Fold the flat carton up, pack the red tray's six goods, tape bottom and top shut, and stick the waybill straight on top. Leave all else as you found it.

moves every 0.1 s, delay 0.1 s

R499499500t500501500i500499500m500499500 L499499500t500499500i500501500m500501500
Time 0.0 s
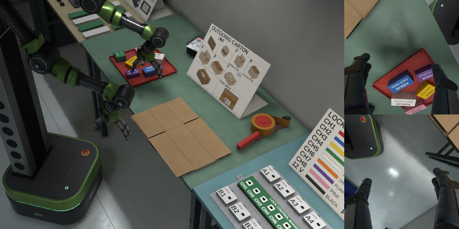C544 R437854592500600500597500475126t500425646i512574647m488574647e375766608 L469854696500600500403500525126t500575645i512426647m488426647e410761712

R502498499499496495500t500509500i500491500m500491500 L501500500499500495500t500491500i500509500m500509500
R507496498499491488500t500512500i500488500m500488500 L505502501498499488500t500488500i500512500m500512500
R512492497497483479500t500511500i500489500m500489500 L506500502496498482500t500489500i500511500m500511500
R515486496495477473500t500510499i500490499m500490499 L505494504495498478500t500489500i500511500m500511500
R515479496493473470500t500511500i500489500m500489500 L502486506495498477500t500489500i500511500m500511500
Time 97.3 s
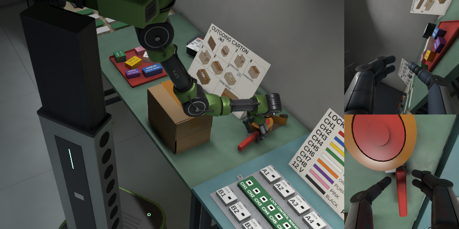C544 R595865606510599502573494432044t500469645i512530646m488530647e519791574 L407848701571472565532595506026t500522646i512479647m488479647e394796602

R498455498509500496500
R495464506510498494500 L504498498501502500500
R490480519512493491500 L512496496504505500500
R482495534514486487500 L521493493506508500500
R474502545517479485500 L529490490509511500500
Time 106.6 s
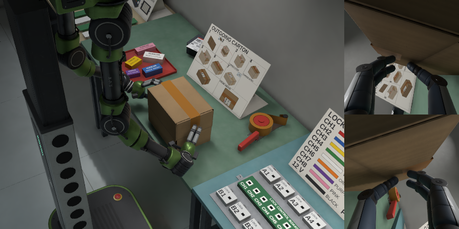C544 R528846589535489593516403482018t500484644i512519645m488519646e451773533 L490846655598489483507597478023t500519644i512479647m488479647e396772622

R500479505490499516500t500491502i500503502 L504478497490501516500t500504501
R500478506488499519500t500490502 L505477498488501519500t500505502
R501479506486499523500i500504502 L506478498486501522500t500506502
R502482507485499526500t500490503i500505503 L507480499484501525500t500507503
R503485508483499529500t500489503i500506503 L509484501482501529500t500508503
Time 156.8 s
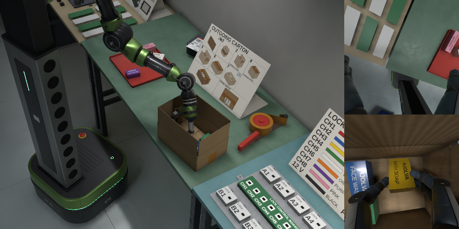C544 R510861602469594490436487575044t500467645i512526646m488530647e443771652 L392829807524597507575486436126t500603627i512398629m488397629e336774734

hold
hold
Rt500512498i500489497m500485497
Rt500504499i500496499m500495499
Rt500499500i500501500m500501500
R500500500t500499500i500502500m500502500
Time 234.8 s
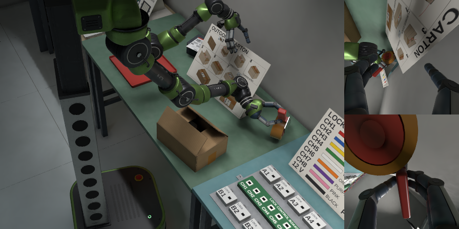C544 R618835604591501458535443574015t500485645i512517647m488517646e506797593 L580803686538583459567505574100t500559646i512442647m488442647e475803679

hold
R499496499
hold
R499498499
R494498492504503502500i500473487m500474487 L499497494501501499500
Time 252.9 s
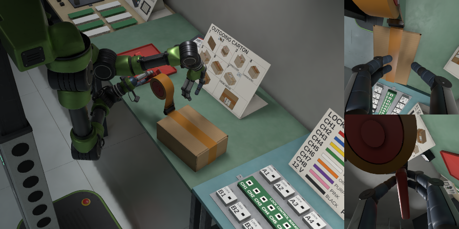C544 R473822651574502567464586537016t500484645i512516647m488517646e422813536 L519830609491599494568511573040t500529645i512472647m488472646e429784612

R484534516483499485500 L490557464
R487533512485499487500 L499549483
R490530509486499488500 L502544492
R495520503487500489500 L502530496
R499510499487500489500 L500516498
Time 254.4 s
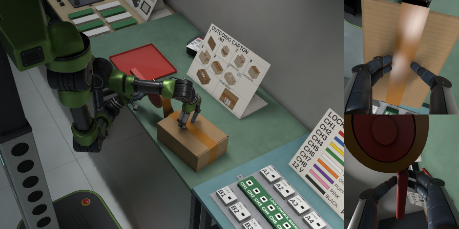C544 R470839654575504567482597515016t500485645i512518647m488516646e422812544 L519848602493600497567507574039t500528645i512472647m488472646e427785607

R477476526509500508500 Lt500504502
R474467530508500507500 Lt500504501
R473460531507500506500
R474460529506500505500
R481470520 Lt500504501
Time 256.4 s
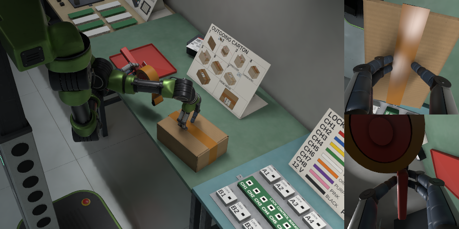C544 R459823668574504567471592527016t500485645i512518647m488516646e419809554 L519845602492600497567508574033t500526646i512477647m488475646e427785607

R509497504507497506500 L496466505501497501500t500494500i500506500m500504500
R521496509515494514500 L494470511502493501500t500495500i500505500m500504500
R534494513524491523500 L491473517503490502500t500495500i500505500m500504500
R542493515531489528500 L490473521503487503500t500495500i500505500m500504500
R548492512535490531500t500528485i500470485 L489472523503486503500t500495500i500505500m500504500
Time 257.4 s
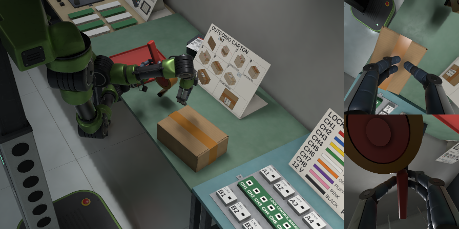C544 R487822674560492579423521561015t500485645i512518647m488516646e427808558 L514822616489599500544505590006t500511646i512491647m488487646e428784611

R546518492534499538500 L490478527502488499500t500495500i500505500m500505500
R543523490533501539500 L491480528502489499500t500496500m500505500
R539527489532502539500 L491482529502490498500m500505500
R534529488532503540500 L491484530501490498500m500505500
R530529487532503540500 L491486531501491498500t500495498i500504498m500502499
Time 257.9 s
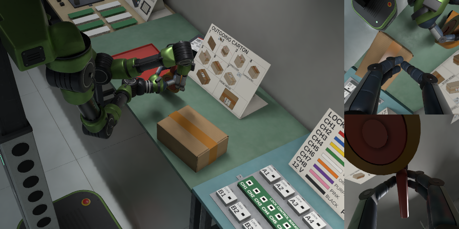C544 R505831670566488574431451553015t500484645i512517646m488516646e431807558 L511814628491600500528502596000t500506646i512495647m488493647e428785616

R527528487532504539500 L491488532501491497500t500488494i500509495m500507496
R525525487532505539500 L491490532501492497500t500482490i500514493m500511494
R523521486533507538500 L490492533500492497500i500514493m500512494
R523517485534509537500t500530485i500474487 L489494533500493497500t500490495i500510496m500507497
R522512484535510536500 L489496534499493497500t500497499i500504499m500502500
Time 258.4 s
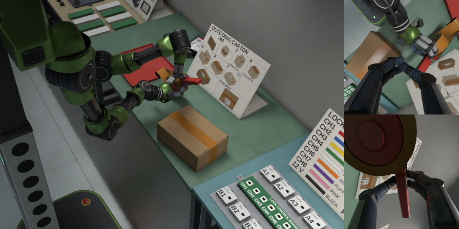C544 R518843664577495563480403517015t500483645i512516646m488516645e435808556 L507810643496600500516501599000t500501644i512497646m488496645e427786622

R523507483536511535500 L488498533499493496500t500501501i500501500m500498501
R524503481537512534500 L487500533498493496500t500501500i500500499
R525498479538514532500 L485503533498493496500t500501499i500500499m500498500
R526494477538516532500 L484505533498493497500t500500499i500501499m500499500
R527491475538517531500 L483506532498493497500m500501500
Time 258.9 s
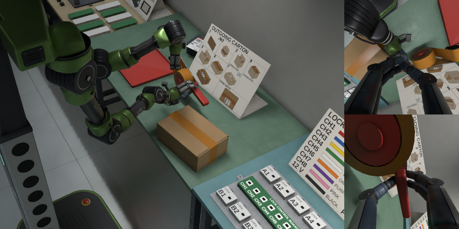C544 R527845657587504549521407470016t500483646i512515646m488516645e437809552 L503810655501600497507503600000t500504644i512496646m488494646e423789629

R528488473538517531500 L482508532497493497500t500499500m500501500
R528486471539517531500 L480510531496493496500
R528483470539517531500 L479511530496492496500
R526482469539517531500 L478513529495492497500
R525481469538517530500 L477513528495492497500
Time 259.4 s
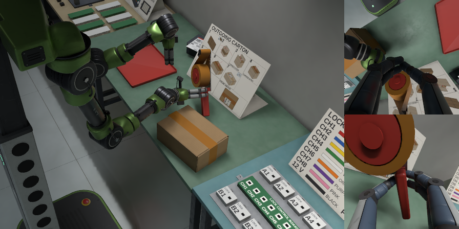C544 R539841645592522533540451422016t500483646i512515646m488516645e439809547 L496814668506600492496508600000t500504644i512496646m488494646e417793635

R522480470538516531500 L476515528495492497500
R520479471538515531500 L475515527495492497500
R517478472539513531500 L474516526494492498500
R515478473539512531500t500531484m500477490 L474516525494492498500
R513477475539510531500 L473516524494492498500
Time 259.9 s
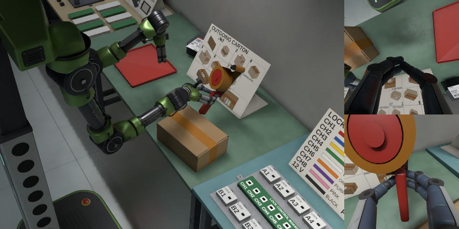C544 R549834631582546533525523406016t500483646i512516646m488515645e440810542 L486821681511598485485517597000t500504644i512496646m488494646e409797640

R511476476539509531500 L473517524495492498500
R509476477539508531500 L473516523495492498500
R508476478539507531500 L473516523495492498500
R507476478539506531500 L474515523496492498500
R508475478540505530500 L474515523496493498500
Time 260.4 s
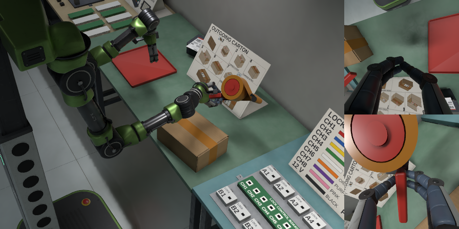C544 R552826623565556552496570429016t500483646i512516646m488515645e440811538 L477827690515597479475524594000t500504644i512496646m488494646e402800644

R508475477540504530500 L474515522497493498500
R509475476540504530500 L475514522497493499500
R509474473540503529500 L475514521497494499500i500502500
R511473471541503528500i500472487m500479491 L475513522497494499500
R513473467542503528500 L474513521498494499500
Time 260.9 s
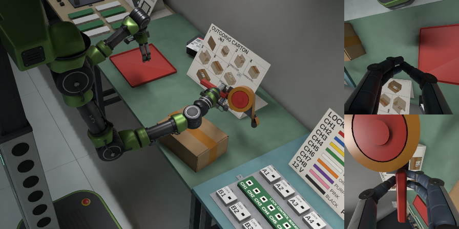C544 R556816614546542578457587478016t500483646i512517646m488515645e442811535 L467834699519595476467529590000t500504644i512496646m488494646e396802647

R514473465541503527500 L475512521498494499500
R514474464538502524500 L477511518498495499500
R513477467533502519500 L480510515499495499500
R509484476523501512500 L486506510
R504491487512501506500 L492503505
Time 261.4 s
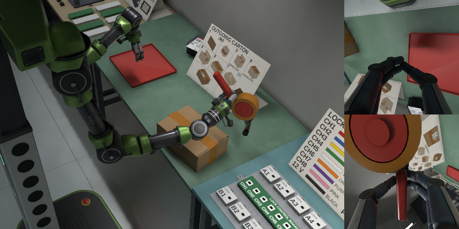C544 R561806601539509592429566524016t500484646i512517646m488515645e443811532 L458839707523594475460533586000t500504644i512496647m488494646e391803649

hold
hold
hold
hold
R498498500499500498500
B502500500
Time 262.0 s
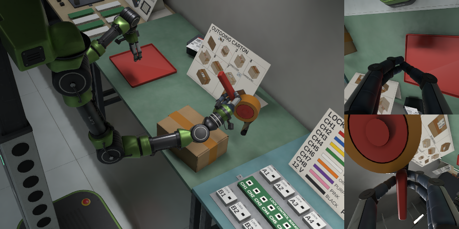C544 R562805599539505592427562528016t500484646i512517646m488515645e443811532 L457839708523594475460532586000t500504644i512496647m488494646e391803649

B510498501
B521496502
B531494504
B540493505
B547492505
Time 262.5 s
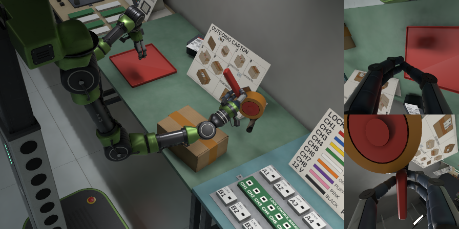C544 R573805606538505592427562527016t500484646i512517646m488515645e455810538 L467839714523594476459532585000t500504644i512496647m488494646e402803654

B550491505
B551491506
L497498498500500499500 B550491506
B547492505
R498497498 B541493504
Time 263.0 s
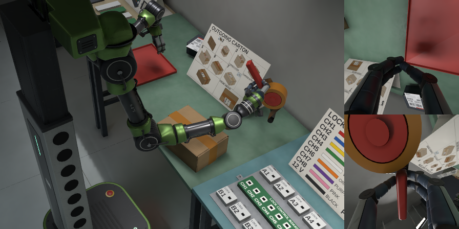C544 R597805621536505593426562526016t500484646i512517646m488515645e480811551 L489839727524594476457532584000t500504644i512496647m488494646e425803665

B533494504
B523495503
B513498501
L496497498
hold
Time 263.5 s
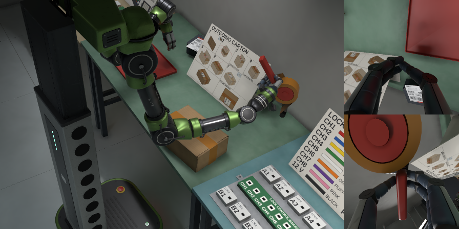C544 R607805627536505593426562525016t500484646i512517646m488515645e490811556 L498839732524594476457533584000t500504644i512496647m488494646e434804670

hold
R500499501
hold
hold
hold
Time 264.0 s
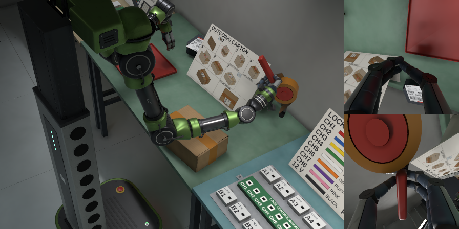C544 R607805627536505593426562525016t500484646i512517646m488515645e490811556 L498839732524594476457533584000t500504644i512496647m488494646e434803670

hold
hold
hold
hold
hold
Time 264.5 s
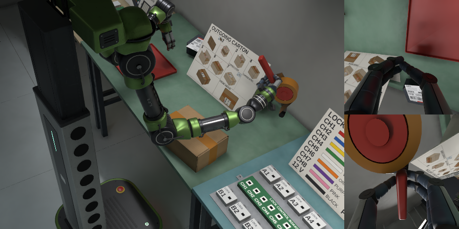C544 R607805627536505593426562525016t500484646i512517646m488515645e490811556 L498839732524594476457533584000t500504644i512496647m488494646e434803670

hold
R505509504
R512520508500499499500
R521532513
R526539516t500531483i500471486m500479492
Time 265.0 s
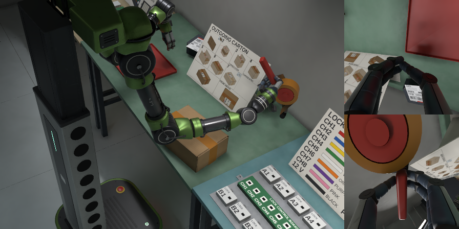C544 R612812630535505594426562525016t500484645i512517646m488516645e495809557 L498839732524594476457533584000t500504644i512496647m488494646e434803670

R526539516500501499500
R522536513499502500500
R514532508
R505530504499501499500
R496529503496497496500
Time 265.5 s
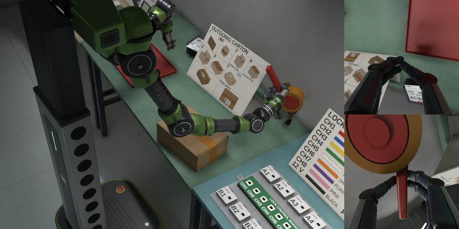C544 R619826635536505593426562526016t500484645i512517646m488516646e508804562 L498839732524594476457533584000t500504644i512496647m488494646e434803670

R489526504492493493500
R481521507486485488500 Li500501499
R473518510480478484500
R468517509475473481500
R466520505473471479500
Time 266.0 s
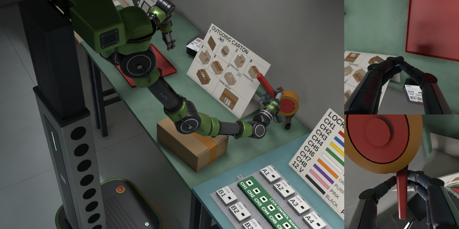C544 R611836638518520596435576497016t500484645i512517647m488516646e514801563 L498839732524594476457533584000t500504644i512496646m488494646e434803670

R466522500472470478500
R467523496472470478500
R470524491472470479500
R473525487473470479500
R476526482473469479500
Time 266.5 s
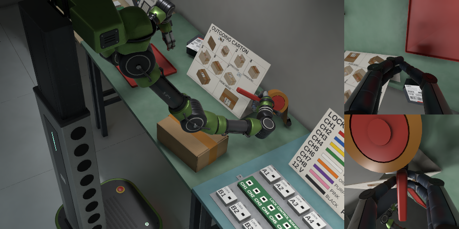C544 R598847637491554583470578445016t500484645i512517647m488516646e520797562 L498839732524594476457533584000t500504644i512496646m488494646e434803670

R480526478473469478500
R484526474472470478500
R487525471472470478500
R492524468472470478500
R497523465473470478500
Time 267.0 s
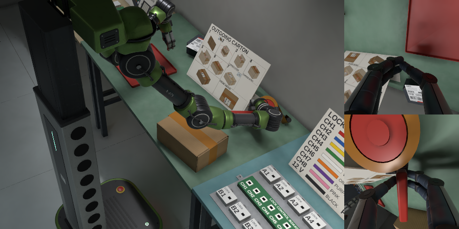C544 R591860626483585549520552417016t500484645i512517647m488516646e524794564 L498839732524594476457533584000t500504644i512496646m488494646e434803670

R502520463473470478500
R506519462473470478500
R510517461473470478500
R512514463474472479500
R509508473481480485500
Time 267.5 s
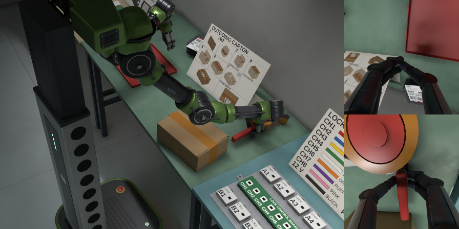C544 R594869610499600509564507424016t500484645i512516647m488516646e525792567 L498839732524594476457533584000t500504644i512496646m488494646e434803670

R505503485
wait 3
Rt500530484m500478490
R499501499500500500500t500516494i500485494m500488496
Rt500501500i500499500m500499500
Rt500499500i500501500m500501500
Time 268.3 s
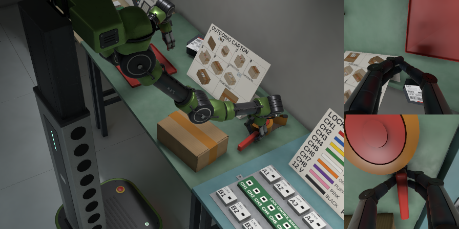C544 R595870606505600499572496430017t500483646i512517647m488517646e525792568 L498839732524594476457533584000t500504644i512496646m488494646e434803670

Rt500498500i500503500m500503500
Rt500497500i500503500m500503500
Rt500492500i500508500m500508500
Rt500488499i500509499m500509500
Rt500492499m500507500
